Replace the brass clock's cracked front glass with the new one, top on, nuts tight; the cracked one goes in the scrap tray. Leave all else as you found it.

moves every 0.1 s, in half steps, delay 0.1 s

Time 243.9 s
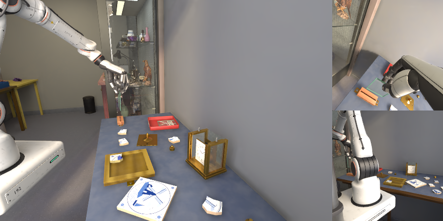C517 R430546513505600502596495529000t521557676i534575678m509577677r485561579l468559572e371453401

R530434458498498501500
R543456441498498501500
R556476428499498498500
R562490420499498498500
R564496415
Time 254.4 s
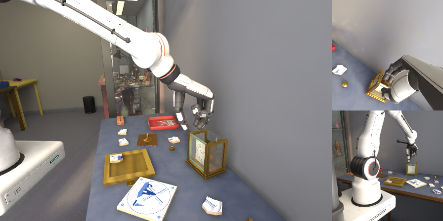C517 R521555393507600504593492534026t521543677i534590678m509590678r486557594l470556584e393452369

R435494577499508503500
R433498578499508504500
R433498576499510504500
R433498578499510504500
R435498577499510504500
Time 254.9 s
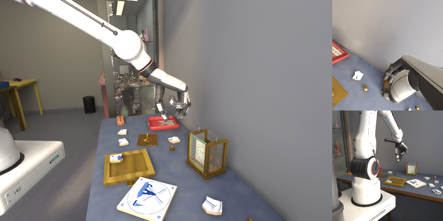C517 R504553414506600502596494526026t521543677i534590678m509590678r486557594l470556584e379448373

R433500578499510504500
R435500575499510503500
R437506574499510503500
R443514568501510504500
R453532556501508504500
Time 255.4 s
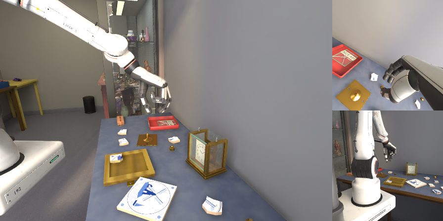C517 R486554435504600501599496517026t521543677i534590678m509590678r486557594l470556584e373447375

R462552543499508504500
R474570528499508504500
R481580519501510504500
R489574510501508502500
R493560504501506502500
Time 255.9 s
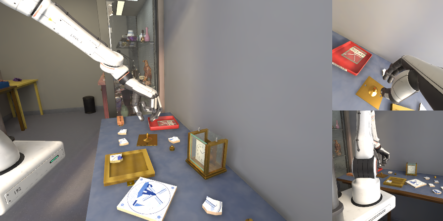C517 R477572447501600500600499507026t521543677i534590678m509590678r486557594l470556584e380450384

R494540502
R496526501
hold
hold
hold
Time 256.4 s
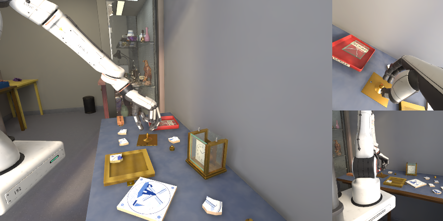C517 R476580448500600500600500505026t521543677i534590678m509590678r486557594l470556584e383451387

R497498499500502500500
hold
hold
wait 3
R501498497
hold
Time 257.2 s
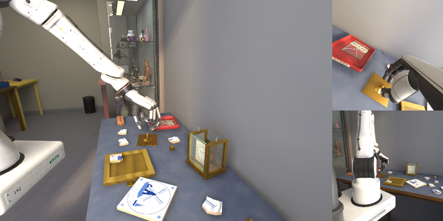C517 R476580448500600500600500504026t521543677i534590678m509590678r486557594l470556584e383451387

hold
R499500498
R499506496
R499512496
R499522496
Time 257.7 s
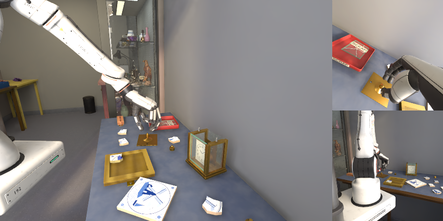C517 R476581447500600500600500504026t521543677i534590678m509590678r486557594l470556584e384452388

R499530498
R497530499
R497522499
R497514499
R499508498
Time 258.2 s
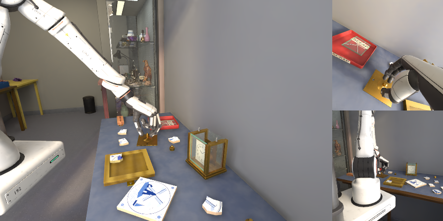C517 R476588447500600500600500504026t521543677i534590678m509590678r486557594l470556584e387453391

hold
hold
hold
Rt501505500i500495500m500495500
Ri500490500m500490500
Rt500505500i500495500m500496500
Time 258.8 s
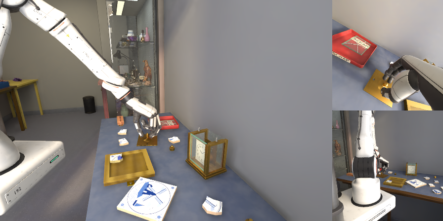C517 R476589447500600500600500504018t521546677i534585678m509585678r486557594l470556584e388454391

Rt500504500i500495500m500495500
Rt500504500m500501500
Rt500502500i499500500m500499500
Rt500503499i499498499m499498499r500500499l500500499
Rt501508497i499496498m499495498r500500496l500500496
Rt501511496i499493498m499494497l501501496
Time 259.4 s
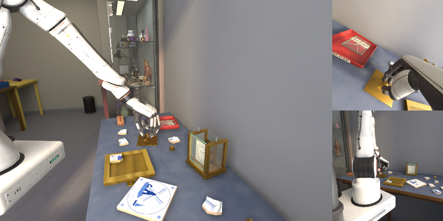C517 R476589447500600500600500504012t521550677i534582678m509584678r486557594l470556584e388454391

Rr500500496l501501496
Rt501511497i499493498m500494498r500500496l501501496
Rr500501496
Rt500510497r500501496l501501497
Rr500501496l500501497
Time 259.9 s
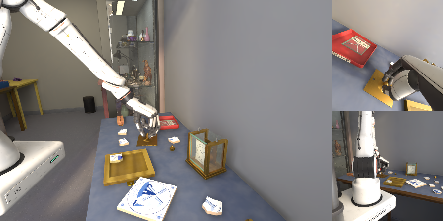C517 R476589447500600500600500504008t522552676i534581678m509581677r486557587l470557578e388454391

hold
R497496499t500512497i498493498m500494498r500501496l500501497
R497494499l500501497
R499488498t501513496r500501497
R499480498r499502498
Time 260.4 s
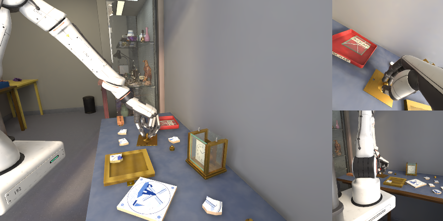C517 R476589447500600500600500504008t521552676i534580678m509581678r486559581l469559573e387453391

R499474498t501512496
R497474499
R497476499t500510497i499494498r500502499
R499482498
R499488498t500509497
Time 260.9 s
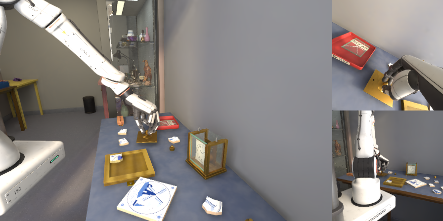C517 R476584447500600500600500504008t521552676i534580678m509582678r486560580l469559572e385452389

R499494498m500495497
Ri499495498
hold
Rt501511497i499495498m500494498
R499494498t501513496i498494498m499493497
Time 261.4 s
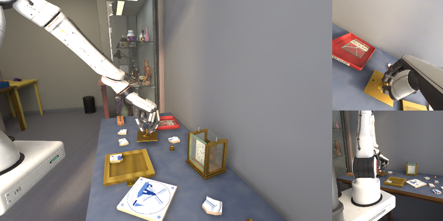C517 R476583447500600500600500504008t521552676i534580678m509582678r486561579l469559572e385452388

R499488498t501514496i498493498
R499478498
R499464498502498499500t501513496
R501448496502496499500t501512496m500493497
R504434492500494500500t501511496i499494497m500494497
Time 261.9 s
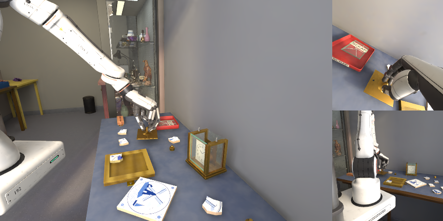C517 R476579447500600500600500505008t521552676i534580678m508582678r486561579l469559572e383451387

R506424492500494500500t501510497i499494498
R508418491500492500500t501509497i499495498
R509414489500492500500t501513496i498494498m500493497
R512418485500492500500i498493498
R520428478499490498500t501514496
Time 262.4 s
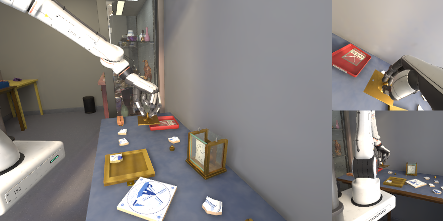C517 R478560445500600501599499511008t521552676i534580678m509581678r486561579l469559572e374448378

R528446469499490498500
R539464459500492500500
R550476449502492499500t501512496
R556488441502492499500t501510497i499494498
R557494438499492498500m500494498
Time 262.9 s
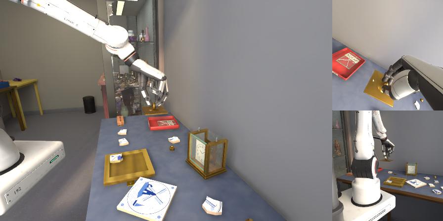C517 R488547436501600501598499520008t521552676i534580678m509582678r486561579l469559572e372447374

R559496438499492498500t501509497i499495498
R559498438499492498500
R559496438501490497500t501508497m499495497
R557496438501490497500t501508498i499496499
R558494436499492496500t501510497
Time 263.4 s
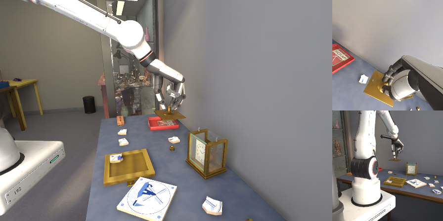C517 R504547420501600501596499528008t521551676i534580678m509581678r486561579l469559572e381449374

R557496438499492496500t502513496i499494498m500493497
R557496438501492497500t502514496i498493497
R559496438501492497500
R559496438501492497500t501513496
R555498439499492498500
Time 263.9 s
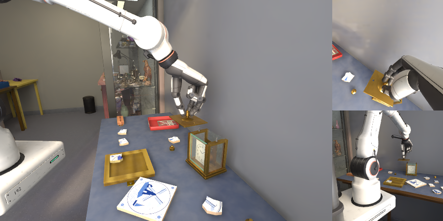C517 R521547403502600502593498536008t521552676i533580678m509581678r486561579l469559572e393452372

R549500445499494496500
R540504457501494496500
R528508469
R516510480499498498500
R507508489
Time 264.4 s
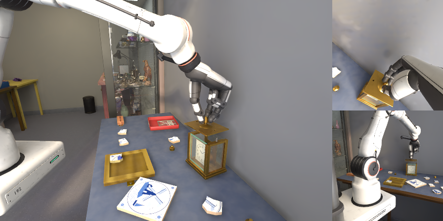C517 R534549390503600502591496542008t521552676i533580678m509581678r486561579l469559572e405458369

R499504496
R498500501
hold
R497496499
hold
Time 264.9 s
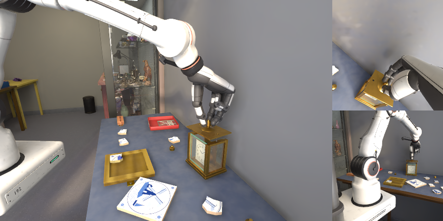C517 R535551389503600501591496542008t521552676i533580678m509581678r486561579l469559572e406458368

hold
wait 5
R496496501
hold
hold
hold
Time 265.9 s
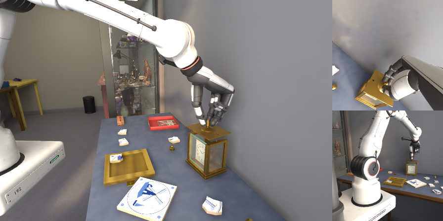C517 R535551389504600501591496542008t521552676i533580678m509581678r486561579l469559572e406458369

R497496499500502500500
R497500499500504500500
R497504499
R497506499499502498500
R497506499499502498500
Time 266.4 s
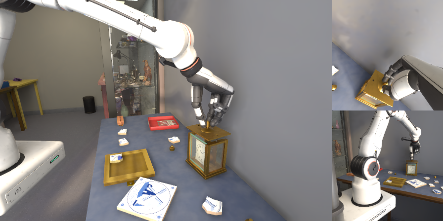C517 R535552389503600501591496540008t521552676i533580678m509581678r486561579l469559572e406458369

R497504499
R497504499
R497502499
hold
R497496499
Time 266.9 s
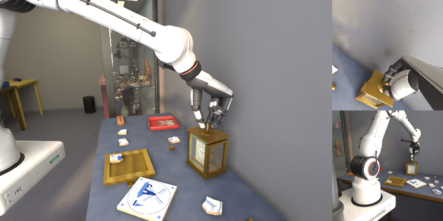C517 R535554389504600501592496540008t521552676i533580678m509581678r486561579l469559572e406458369

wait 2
R497498499
R497502499
R497506499
R497506499
R497504499
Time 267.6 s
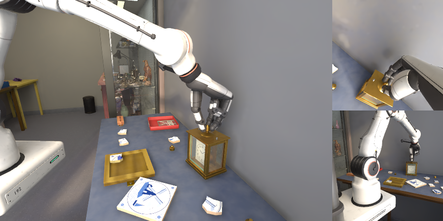C517 R535556389504600501592496540008t521552676i533580678m509581678r486561579l469559572e406459369

R497502499
R497500499
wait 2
R497502499t500506498i500497499m500496498
R497500499t500499500i500500501m500499500
Ri500501500m500501500
Rt500499500i499502500m500502500
Rt500498500i500502499m500503500
Rt500497500i500503500m500503500
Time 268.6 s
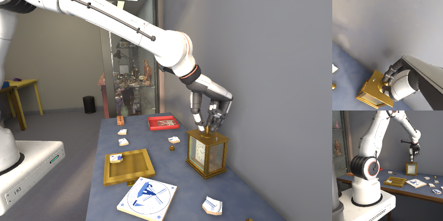C517 R535557389504600501592496540011t521550676i533582678m509583678r486561579l469559572e407459369

Rt500492500i500509500m500508500r500498505l501498504
Ri500509500l500498505
Ri500506500m500505500r500497510l501498508
Rt501498500r500499506l501498506
Rr500500505l500500504
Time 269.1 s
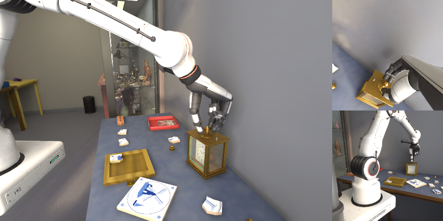C517 R535557389504600501592496540028t521542676i534591678m509591678r486558587l469557579e407459369

Rr500500503l500500502
Rr500500503l500500503
hold
Rr500499502l501500502
R497494499l501500501
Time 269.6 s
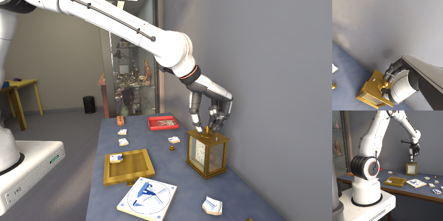C517 R535557389504600501592496540028t521542676i534591678m509591678r486558592l469556584e407459369

R497490499r500499501
R497482499500502500500
R498472501
R495464504501506502500
R492464507501514502500
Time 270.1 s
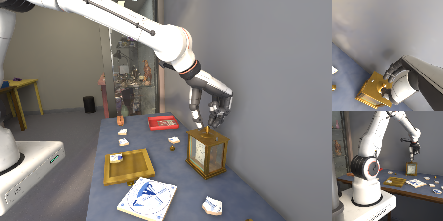C517 R535552390504600501592496538028t521542676i534591678m509591678r486557593l470556584e406458369

R486472513501520502500
R477482520499526504500
R476488523499530503500
R479494524499526503500
R481498519499520503500
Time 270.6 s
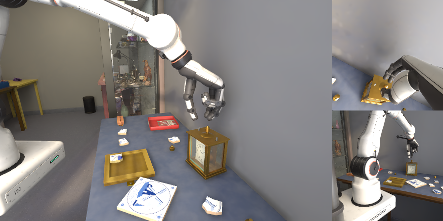C517 R530547394502600501599498517028t521542676i534591678m509591678r486557593l470556584e399455372

R487498511499514503500
R491496505499508503500
hold
hold
hold
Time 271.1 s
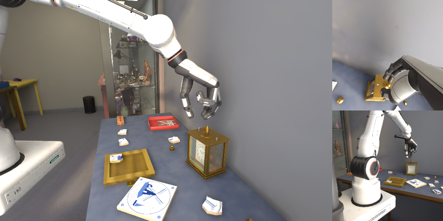C517 R528547397500600500600500507028t521542676i534591678m509591678r486557593l470556584e398454374

Rt500498501i500503501m500499499
R497498499t500486503i499517504m499488492
Rt499466503i494534503m498474467
Rt500457500i490547498m499472445
Rt500458497i491538495m500485442
Rt501473496i494523495m501499467
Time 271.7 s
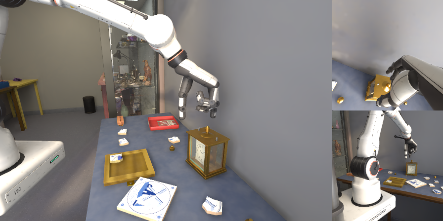C517 R528547397500600500600500508072t521504679i527634680m507562632r486557593l470556584e398454374

Ri496508497m502500484
Ri498502499m501500494
hold
R494498502t500509501i500496501
R488498508500502500500t500515501i500491501
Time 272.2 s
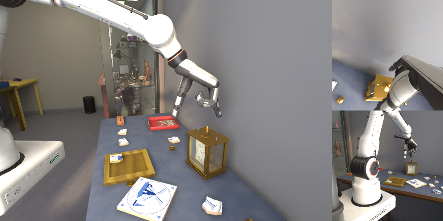C517 R528547397500600500600500508097t522485675i521645677m509562606r486557593l470556584e398454374

R479498520500504500500t500515501i500489500
R469496534499506498500t500512500i500494499
R458498546499508498500t499512500
R446500558500510500500t500513500i500495499
R444512559501512502500t500512500i500490500
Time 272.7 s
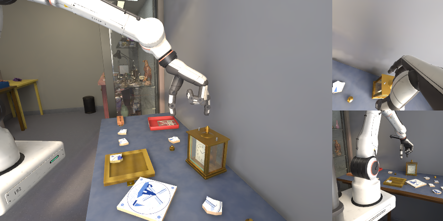C517 R520547406501600500600499502068t521507677i522631679m509562605r486557593l470556584e392452375

R450526553498512501500t500510500i500490500
R460548543498512501500t500509496i500490500
R469564532501514502500t500509490i500490498
R479580520501514502500t501509484i500490493
R484590514500512500500t500506487i500488485
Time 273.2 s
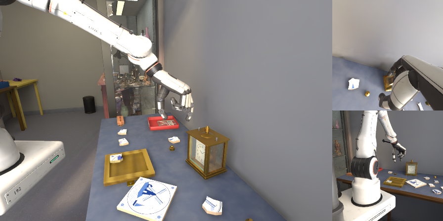C517 R510559418500600500599500489042t522525670i522614677m509562605r486557593l470556584e389452379

R486598509502512499500t501504490i502488480
R488594508502512499500t501508493i502490486
R490584508500512500500t502510495i502491493
R492568507500510500500t501511496i499502504m500500499
R492550503499508498500t499496500i500498500m500499500
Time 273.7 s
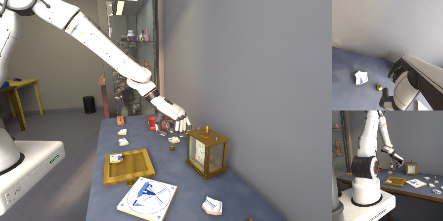C517 R507584421499600500598500478021t524537655i524597657m509562605r486557593l470556584e399457386

R494534500t499496500i500497499
R496516501502502499500t500498500i500500497m500500501
Rt501504500i500499499
Rt501504499i501496499m500501499
Rt501507498i502490497m500500496r500500497l500500497
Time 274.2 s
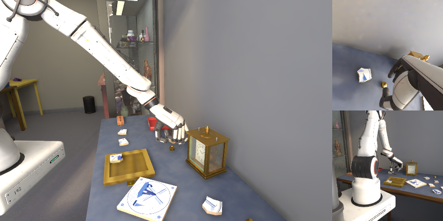C517 R506591422500600500597500475021t524537655i524597657m509562606r486557593l470556584e403460389

Rt500500499i500499500m500500499r500500501l500499500
Rt500504499i500497499m500500499r500500499l500500499
Rt500498501i499504501m500500503r500500502l501500502
Rm500500502
hold
hold
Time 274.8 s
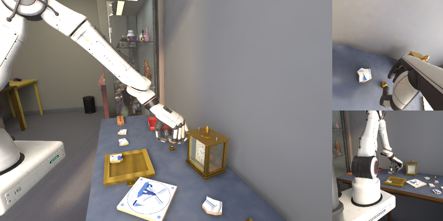C517 R506591422500600500597500475017t524539654i524594656m509562605r486557594l470556585e403460389

hold
R499502496
R499508496
R499516496
R499522496
R499524496
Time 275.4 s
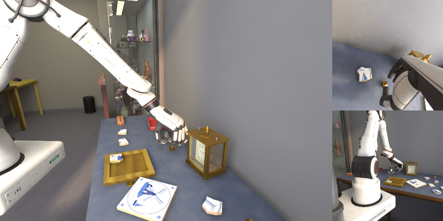C517 R506594422500600501597500475018t524539654i524594656m509562605r486557594l470556585e404460390

R497520499
R497514499
R497512499
R499506498499500498500
R499502498
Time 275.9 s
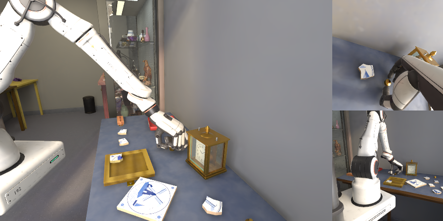C517 R506599422500600500597500475017t524539654i524594656m509562605r486557594l470556585e407463391

Ri500500501
hold
hold
Rt500505500i500496501
hold
Ri500496500
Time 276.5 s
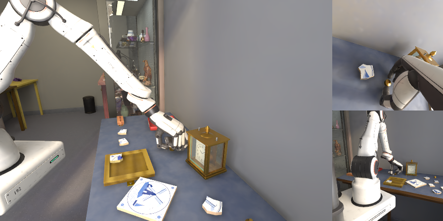C517 R507599422501600500597499475015t524541654i524592656m509562605r486557594l470556585e407463391

Rt500502500i500495500
hold
Rt500502500i500496500
Rt500503500i500496500
Rt500498500i500500501
Rt500500499i500498499m500500498r500500499l500500499
Rt500502499i500498499m500499495r500500496l500500496
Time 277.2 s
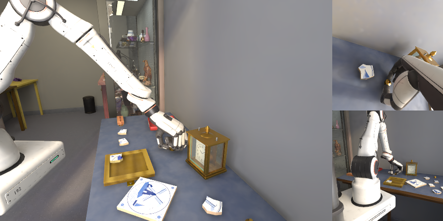C517 R507599422501600500597499475009t524544655i525587656m509562605r486557594l470556585e407463391

Rl501500496
Rt500504499i500497499m500500495r500500496l501501496
Rm500500495r500500496l501501496
Rr500500496
Rm500500496r499501496l500501497
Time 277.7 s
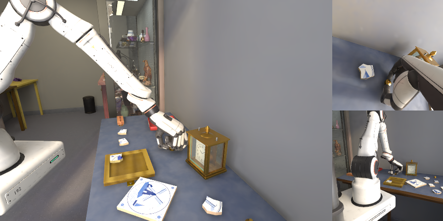C517 R507599422500600500597500475007t524546654i525586655m509561598r486557588l470556579e407463391

R497498499m500501496r499501496l500501497
R497492499l500501497
R497484497m500501497r500501497l500501498
R499472496t501502500m500501499r500502498
R499462496500494500500t500501500i500498500m500501501r500502500l500500501
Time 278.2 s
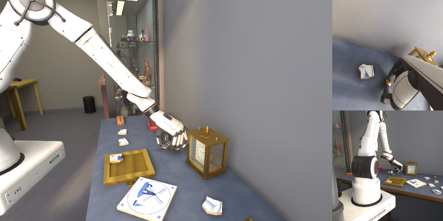C517 R506598422500600500597500475007t524546654i525586656m509562593r486558583l469558575e406462391

R501454497500488500500m500500503r500501502l501499502
R503448495500482500500r500500503
R504444494501474502500m500499502l501499502
R504444492501470502500
R504444492501470502500
